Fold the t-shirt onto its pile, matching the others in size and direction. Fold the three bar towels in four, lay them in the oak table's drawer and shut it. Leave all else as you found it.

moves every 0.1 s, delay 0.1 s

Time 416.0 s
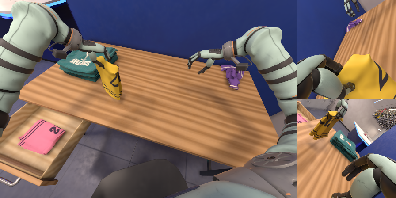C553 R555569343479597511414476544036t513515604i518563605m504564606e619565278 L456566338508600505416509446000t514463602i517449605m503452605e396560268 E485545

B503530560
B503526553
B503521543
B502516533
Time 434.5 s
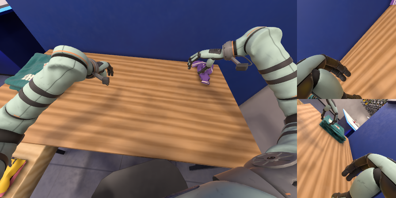C553 R555570343479597511414476544036t513515604i518563605m504564606e626565273 L458579334502599517487517402040t512487605i518435605m503434605e403574270 E485545

B502461435
B502465441
B502470450
B502475460
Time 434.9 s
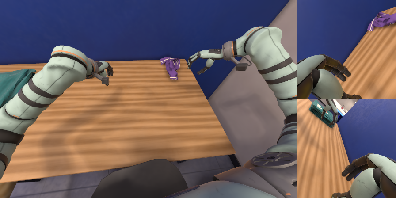C553 R554570343478597511414476544036t513515604i518563605m504564606e623565274 L458579334502599517487517402040t512487605i518435605m503434605e400574268 E485545

B502481470
B502488481
B501495492
hold
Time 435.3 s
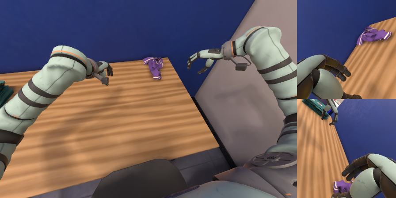C553 R554570343478597511414476544036t513515604i518563605m504564606e620565276 L457579334502599517487517402040t512487605i518435605m503434605e397574266 E485545

L497498498
hold
hold
hold
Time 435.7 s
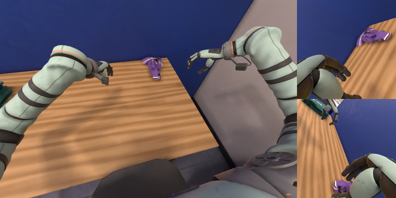C553 R555569343479597511414476544036t513515604i518563605m504564606e622565276 L458579334503598517487517402040t512487605i518435605m503434605e399574267 E485545

hold
hold
hold
hold
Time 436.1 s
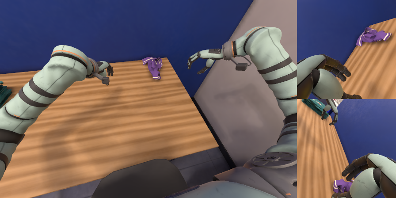C553 R554570343479597511414476544036t513515604i518563605m504564606e621565276 L458579334502599517487517402040t512487605i518435605m503434605e399574267 E485545

R493502506500503499500 L490498496500501500500
R485506514499507498500 L479498492501502500500
R479509519498509498500 L470499490501503500500
R476511522498511498500 L466500489501504500500
